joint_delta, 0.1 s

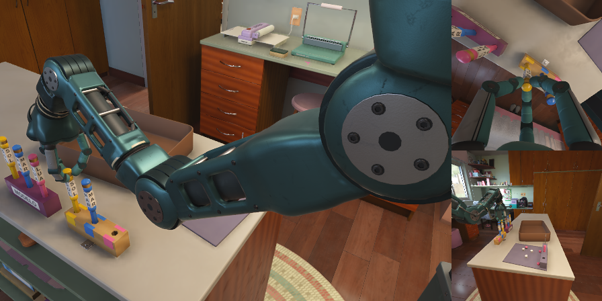R joints 22 42 80 8 -83 170, 609 -201 164, 1 0 -100, -98 18 -1, 12, tips 0 -14 152, 13 7 152, -12 7 152. Torso joints 672. Base. Camera 158 244 614, 20 -80 -56, -96 -28 6

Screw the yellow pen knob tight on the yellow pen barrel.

R500501501501498498488t500505498i494496497m505497497
